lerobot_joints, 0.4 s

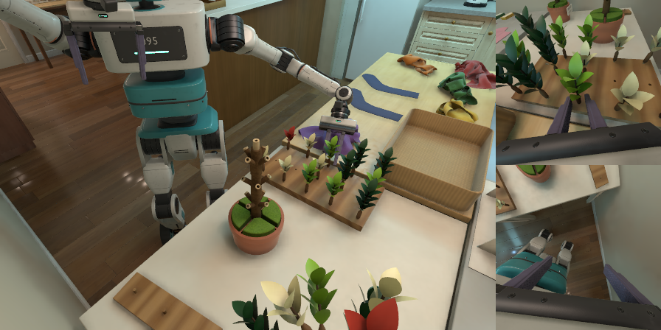R joints 129 20 -88 106 -45 104 -112, 285 -75 428, -9 -17 -98, 36 -92 12, 128. L joints 130 139 -130 85 108 -65 -83, 263 576 49, 64 -32 -70, -45 -89 0, 32. Torso joints 374. Base. Camera 999 203 694, -76 7 -65, 11 99 -2
{"right_j1.pos": 129.2, "right_j2.pos": 20.2, "right_j3.pos": -88.1, "right_j4.pos": 105.6, "right_j5.pos": -45.4, "right_j6.pos": 104.2, "right_j7.pos": -112.5, "right_grip.pos": 100, "left_j1.pos": 130.2, "left_j2.pos": 138.8, "left_j3.pos": -130.2, "left_j4.pos": 84.6, "left_j5.pos": 108.0, "left_j6.pos": -65.1, "left_j7.pos": -82.9, "left_grip.pos": 25, "t1.pos": 373.6, "forward.pos": 0.0, "left.pos": 0.0, "turn_left.pos": 0.0}

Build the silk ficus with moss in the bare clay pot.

{"right_j1.pos": 129.2, "right_j2.pos": 20.2, "right_j3.pos": -88.1, "right_j4.pos": 105.6, "right_j5.pos": -45.4, "right_j6.pos": 104.2, "right_j7.pos": -112.4, "right_grip.pos": 100, "left_j1.pos": 130.2, "left_j2.pos": 138.8, "left_j3.pos": -130.2, "left_j4.pos": 84.5, "left_j5.pos": 108.0, "left_j6.pos": -65.1, "left_j7.pos": -82.9, "left_grip.pos": 0, "t1.pos": 373.6, "forward.pos": 0.1, "left.pos": 0.0, "turn_left.pos": 0.0}
